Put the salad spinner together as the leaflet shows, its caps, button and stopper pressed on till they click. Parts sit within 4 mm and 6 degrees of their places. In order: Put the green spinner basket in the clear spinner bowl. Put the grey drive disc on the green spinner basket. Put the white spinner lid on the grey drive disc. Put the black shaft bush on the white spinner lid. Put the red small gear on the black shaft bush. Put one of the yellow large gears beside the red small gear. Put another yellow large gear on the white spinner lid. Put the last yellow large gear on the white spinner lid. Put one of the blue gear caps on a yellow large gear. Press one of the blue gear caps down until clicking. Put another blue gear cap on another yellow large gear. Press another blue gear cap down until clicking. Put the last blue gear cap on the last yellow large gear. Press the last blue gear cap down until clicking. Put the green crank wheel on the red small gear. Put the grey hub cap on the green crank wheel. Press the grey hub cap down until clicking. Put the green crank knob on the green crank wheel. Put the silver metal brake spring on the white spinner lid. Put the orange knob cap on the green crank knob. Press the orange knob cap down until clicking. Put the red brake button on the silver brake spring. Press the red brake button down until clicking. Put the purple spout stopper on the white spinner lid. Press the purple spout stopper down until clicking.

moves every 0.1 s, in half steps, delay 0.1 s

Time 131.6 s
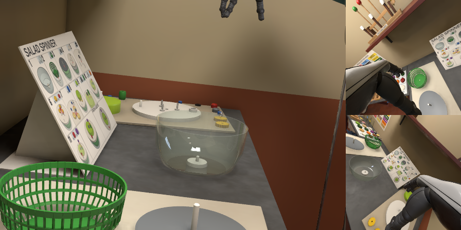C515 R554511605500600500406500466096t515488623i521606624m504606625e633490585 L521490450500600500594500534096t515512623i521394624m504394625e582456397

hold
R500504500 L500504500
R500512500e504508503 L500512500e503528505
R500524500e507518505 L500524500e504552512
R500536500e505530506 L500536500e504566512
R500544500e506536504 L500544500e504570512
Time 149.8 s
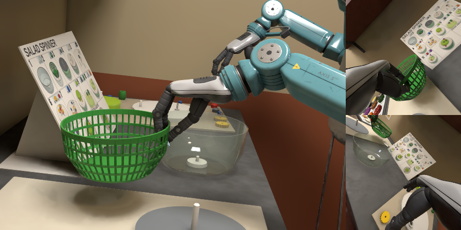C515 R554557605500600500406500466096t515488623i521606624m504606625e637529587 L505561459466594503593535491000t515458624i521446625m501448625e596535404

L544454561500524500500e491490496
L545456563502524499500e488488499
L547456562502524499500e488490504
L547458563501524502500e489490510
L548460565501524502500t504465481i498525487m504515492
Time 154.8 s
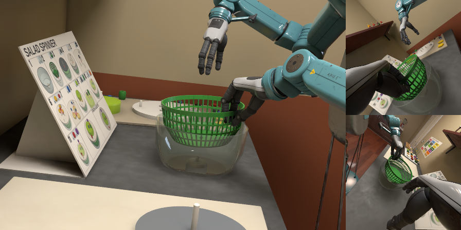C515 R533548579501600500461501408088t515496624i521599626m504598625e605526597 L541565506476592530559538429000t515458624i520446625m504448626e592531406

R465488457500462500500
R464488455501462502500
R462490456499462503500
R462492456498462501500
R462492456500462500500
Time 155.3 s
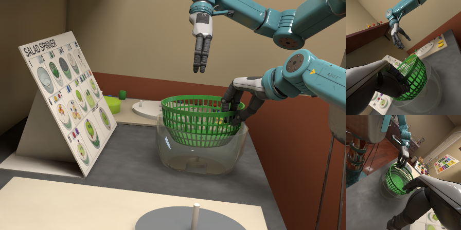C515 R523546568500600500495500400088t515496624i521598626m504598625e589518599 L541565506476592530559539429000t515458624i520446625m504448626e592531406

R464494455500464500500
R464496455498464501500
R465500457498464501500
R463504458500464500500
R462510456500466500500
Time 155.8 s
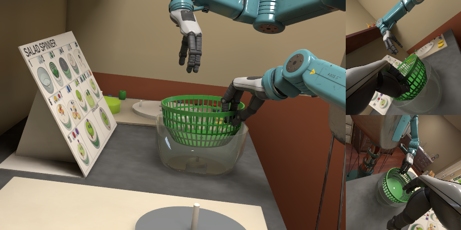C515 R514545557500600500528500404088t515496624i521598626m504598625e572509597 L541565506476592530559539429000t515458624i520446625m504448626e592531406

R465514457500466500500e440514447
R473524464501466502500e452504457
R480530474501468502500e462498465 Lt502467482m502516490
R487530484498470501500e470496472
R495524494498472501500e478492482
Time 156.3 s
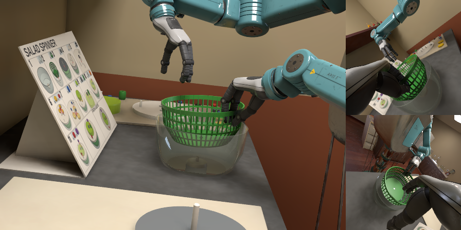C515 R507550548500600500555500417088t515496624i521598626m504598625e557511584 L541565506476592530559539429000t515458624i520446625m503448626e592531406

R499512498500482500500
R500504500
hold
hold
hold
R497520499t500506500i500495500m500495500e497500499
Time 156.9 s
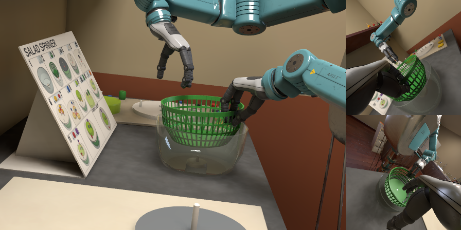C515 R506553548500600500564500423088t515496624i521598626m504598625e554510582 L541565506476592530559539429000t515458624i520446625m502448626e592531406

R493542499t500512500i500489500m500489500e496500497
R493550499501498502500t500512500i500489500m500488500
R497544499t500512500i500490500m500488500
R499536498t500511500i500489500m500488500
R500524500500498500500t500511500i500489500m500488500
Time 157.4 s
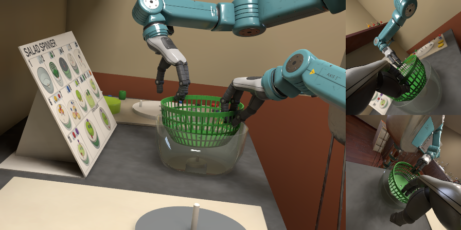C515 R505563547500600500565501424059t515510624i521585626m504584626e554511581 L541565506476592530559538429000t515458624i520446625m502448626e592531406

R500512500t500499500i500501500m500500499
R499504503t500501500i500500499m500500499
Rt500506499i500496499m500498499
Rt501512498i500492499m500495499
hold
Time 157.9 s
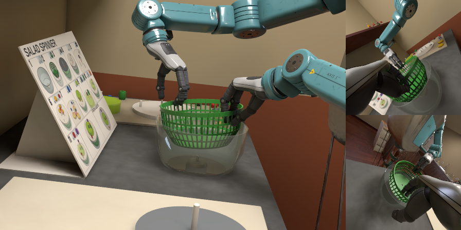C515 R505565547500600500565500424048t515519624i521581625m504582625e554513580 L541565506476592530559538429000t515458624i520446625m502448626e592531406

Rt501511498i500488499m500490499
Rt500508499i500488499
Rt500506499i500488499m500491499 L502500499
Rt500504500i500489499m500491499 Lt502469483i499527485m503517489
Rt499488502i500497500m500496500
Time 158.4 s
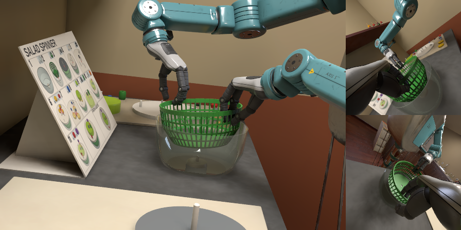C515 R505565547500600500566500424030t516532622i521576625m504577625e554513580 L540565507476592530559539429000t515458624i520445625m502447626e592531407

hold
Rt499489502i500497500m500496500 Lt498508500i499500500m499500500
Ri500495500m500494500 Lt497522502
Rm500493499 Lt495534503
Ri500494499m500493498 Lt494539500i501502499
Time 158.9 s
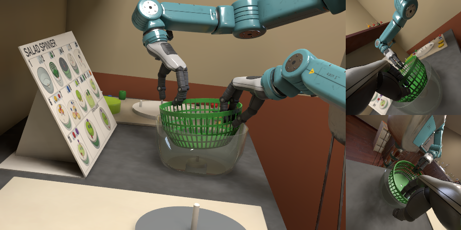C515 R505565547500600500565500424042t515520624i521577626m504577626e554513580 L540565507476592530559539429011t513470625i520443626m502445627e592531407

Ri500494499m500493498 Lt495533497
Ri500494499m500493498 Lt496527494i500503499
Ri500494499m500493498 Lt497519495i500503500
Lt498513495i500502500
Rm500493498
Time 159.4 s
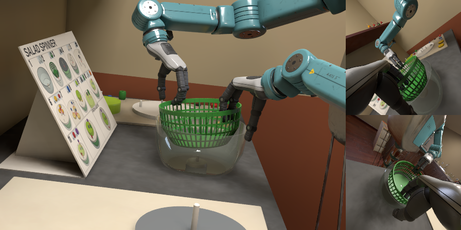C515 R505565547500600500566500424040t515520625i521575625m504575625e554513580 L540565507475592530559539429059t506515621i520440627m502443627e592531407

Ri500494499 Li500502499
Rm499493498
hold
Lt500499501i500502500
Ri499495500 L503502496t500498501
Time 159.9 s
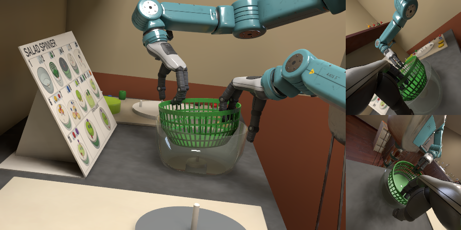C515 R505565547500600500566500424039t515520625i521573625m504574625e554513580 L540565507475592530559539429064t506520619i521439627m502443628e592531407

R499506503502502504500 L503512496501500502500t500499501i500502500
R502512504503502505500m501494499 L505524497502500504500t500501499
R504514503504500504500 L508530498504500504500
R504514503505500506500 L507530496504500504500i500502499
R503514501505500506500i501496499 L507530496504500504500
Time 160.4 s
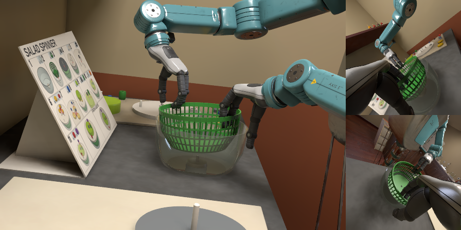C515 R506567547497600502565503424038t515520625i520573626m504573625e555513581 L541569507473591532558542430065t506520619i521438627m502442628e594534407

R504514503505500506500i501497499 L507530496504500504500
R504514503504500507500m500495499 L507530496505498506500
R504514503504500507500 L506530495504498507500
R503510501505500506500i500498499 L507526496503500505500t500499501
R501508502504500504500m500496499 L505522497504500504500t500498502m501505498
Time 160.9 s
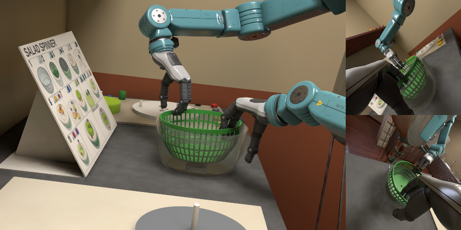C515 R507571546492600505565509425038t515520625i521573625m504573625e557514583 L542576507468588535556547432064t506519619i521438627m502442628e601540407

R499508503 L504520496t500498501
R500510504501502502500i500498500 L503516496t500502499
R500510504 L504516498
R497510504m500496499 L502516499t500502499
R497508504 L502512499
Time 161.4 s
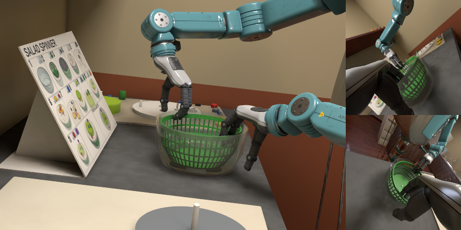C515 R508574546490599507565511425039t515520625i521573625m504574625e558515583 L542580507467587537555550433064t506519619i521438627m502442628e604543408

R497506504 L502510499t500499500
L504506498t500499501
Lt500499501
Ri500498500
Lt500501499
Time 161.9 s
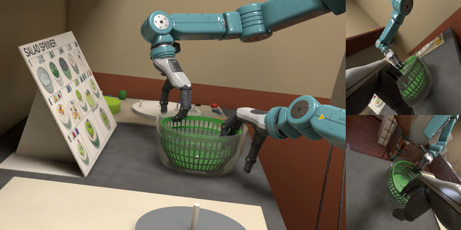C515 R507575546490599507565511425039t515520625i521573625m504574625e558515583 L542581507467587537555550433063t506518620i521438627m502443628e604543409

hold
Rt500495500i499504500m500502499 L501506497t500501500i500501500m500502499
R497502504t500489500i499511500m500509499 Lt500499501i500501500m500501500
Rt500484500i499519500m500516499 Li500499500m500499500
Rt500482500i500520499m500522499 L502504499i500498500m500498500
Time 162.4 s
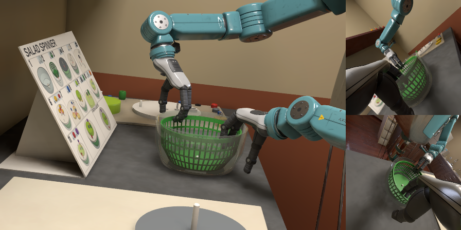C515 R507575547490599507565512425053t515513625i520581626m504580625e558515583 L542582507467587537555549433063t506519619i521439627m502442628e604543409

Rt500482500i501518500m500522500 Li500496500m500497500
Rt500485499i501512500 Li500496500m500497500
Rm500507501 Lt504498501i500491499m501492498
Ri500502500 Lt506496502i500488499m501489498
R500494500 L500494500t507496502i500485499m502486498
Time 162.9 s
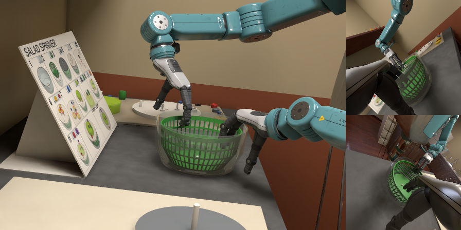C515 R507575547490599507565512425096t515490624i521603625m504605625e558515583 L543582506467587537555549433068t508517620i521431626m502436627e605544408

R500482500 L500482500t505497502i500484499m501485499
R500464500 L500464500496500497500i500487499m501484499
R500448500499500498500 L498446501492500493500t502498501m500487500
R503438514498500496500 L496436487487500488500t501498501i500497500
R511436539497500495500 L489434461485500487500t501497501e445432461
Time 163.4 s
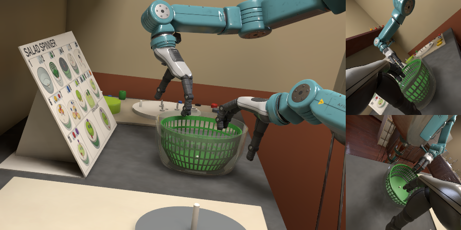C515 R507567547491599507565511425096t515490624i521602625m504605625e558513584 L542573506470589534557545431085t514513623i521412625m504414625e601540407

R521450568497500495500 L484444432484500486500t500497501
R527476589496500496500 L479462410484500486500t500496501
R532502600495500494500 L478480399483500484500t500496501
R531518603 L476488394483500484500t500495501
R528538596497500495500 L474490394483500484500t500495500
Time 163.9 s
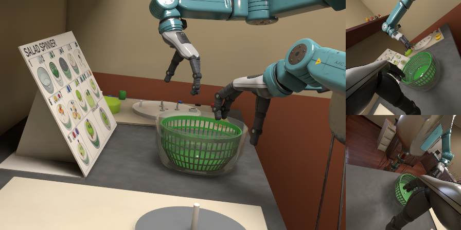C515 R513559564495600503565506424096t515490624i521602625m504605625e564504593 L539563488480596521561529426081t515508624i521412625m504412625e591523392

R524558584497500495500 L474490394483500484500t500495500
R520566562497500495500 L476492394483500484500t500496500
R511564535500498496500 L476494394486500485500t500496500
R504546513500498496500 L478496406487500487500t500496500
R501522502 L481498427487498487500t500496500e500462482
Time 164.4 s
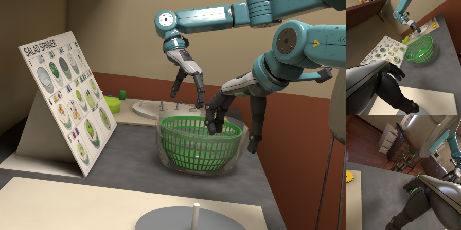C515 R519574583499600500566501425096t515490624i521602625m504605625e567506594 L532561457495600506564508423073t515500625i521412625m504412625e591507378

L488498454488500490500t500496500
L496498479493500495500t500497500
hold
R500500500 L500500500
Lt500499500
B500499500
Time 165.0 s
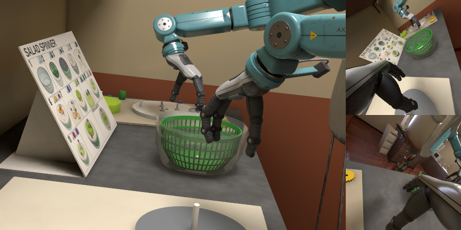C515 R519575583500600500566500425096t515490624i521602625m504605625e566508593 L531561448501600500564499423069t515496625i521412625m504412625e591501375

B497492503
B491480508
B485467513
B480456517
B477449520
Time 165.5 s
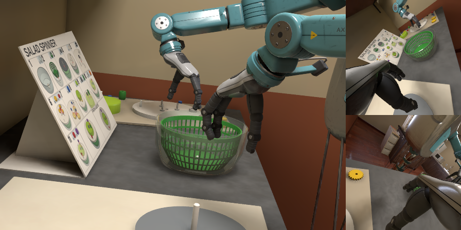C515 R517575591500600501568501427096t515490624i521602625m504605625e564508600 L532561456500600500566500425068t515495625i521412625m504412625e594501383

B477448521
B479452520
B482459516
B487470512
B493484507
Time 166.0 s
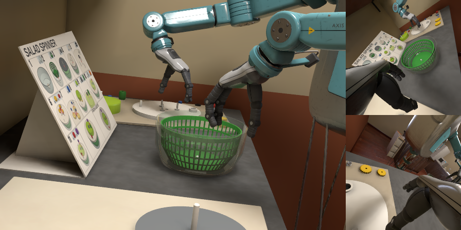C515 R511576611500600500573500432096t515490624i521602625m504605625e557508623 L536561478500600499572499430068t515495625i521412625m504412625e603501409

hold
hold
hold
hold
hold
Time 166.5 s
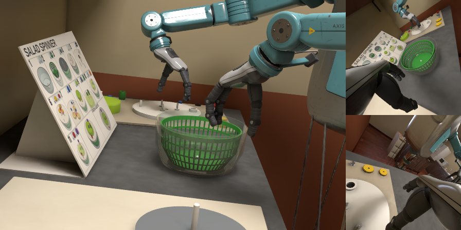C515 R510575612500600501573500432096t515490624i521602625m504605625e555508627 L536561479500600500572499431068t515495625i521412625m504412625e604501413

hold
hold
hold
Lt500502500i500497501m500505499
Lt500507500i498492500m501522490
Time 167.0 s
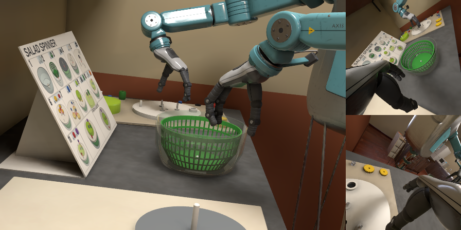C515 R510575612500600500573500432096t515490624i521602625m504605625e555508627 L536561479500600500572499431068t515495625i521411625m504412625e604501413

Lt500513499i496487499m501537472
Lt500515499i495487498m502537459
Li496491498m502521461
Lt500505499i498496499m501508477
Lm500501491
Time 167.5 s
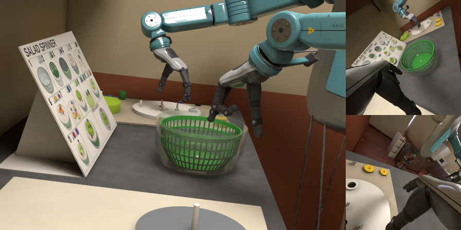C515 R510575612500600500573500432096t515490624i521602625m504605625e555508627 L536561479500600500572499431071t515512623i515395624m506456580e604501413

Lm500500497
L499500498t500496501i500503501m500500498
L496500493500496500500t500490501i500508502
L494500483501492502500t500489501i500511502
L490502471501490502500t500489499i500513500
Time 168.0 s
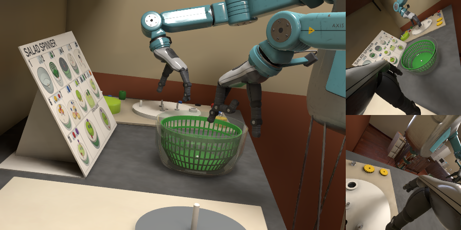C515 R510575612500600500573500432096t515490624i521602625m504605625e555508627 L536561479500600500573499431066t515508624i515398625m506456574e604501413

L487502464500488500500t500490495i500511495
L484502459500488500500t500488488i500510489
L483502457501488502500t501488484i501511483
L485504456501488502500t501490487i501510487
L486504458501488502500t501489493i501510493
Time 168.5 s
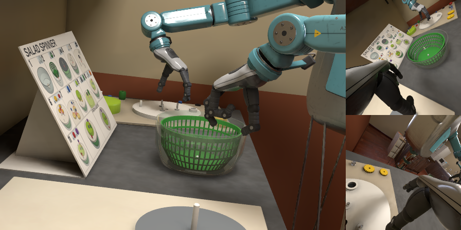C515 R510575612500600500573500432096t515490624i521602625m504605625e555508627 L532561468499600500580501440033t516486611i516421612m506456574e607501410

L483506457501488502500t501490497i501510498
L483506457501488502500t500495499i500505500
L483506457500488500500t501493500i501505500
L483504457500486500500t499500500i500502500
L483506457501486502500t500497498i501508497m500500498
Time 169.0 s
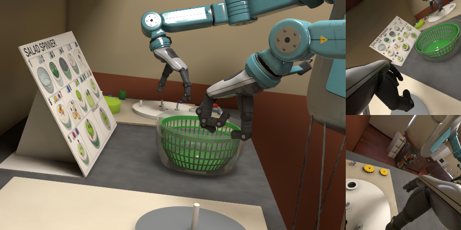C515 R510575612500600500573500432096t515490624i521602625m504605625e555508627 L528563457499600501586502449016t517475607i517431608m506456574e609502408

L485508456499486503500t500502500i500503500m501500500
L485510456499488503500t501497500m500500501
L484510459501488502500t501494499i501505499m500500499
L484512459501486502500t500499500i500499500m500500501
L484512459501486502500t500499500e502500499
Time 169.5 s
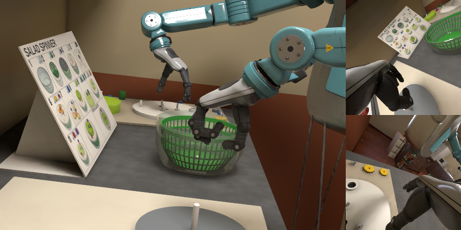C515 R510575612500600500573500432096t515490624i521602625m504605625e555508627 L523565446497600501591503460009t517471606i518437607m506457573e611503407

L484514459501486502500t500501501m500500501e498500501
L485516461501488502500
L487524464500488500500
L487526464500488500500
L487528469499488503500
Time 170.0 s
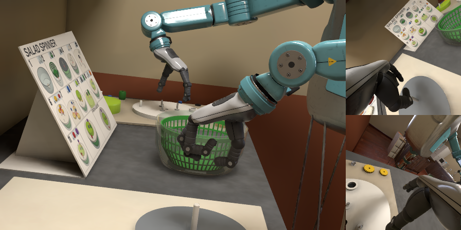C515 R510575612500600500573500432096t515490624i521602625m504605625e555508627 L520570436496600501596504471011t517471607i518434607m506457574e611504408

L488532472499488503500
L492536479501488502500
L496534487501488502500
L497530495501490502500
L498520496498490501500
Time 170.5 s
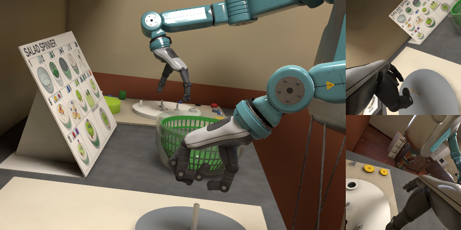C515 R510575612500600500573500432096t515490624i521602625m504605625e555508627 L517577430495600502598506480011t517471607i518434607m506457574e610509410

L499510498
L500504500500498500500
hold
hold
hold
L498518501
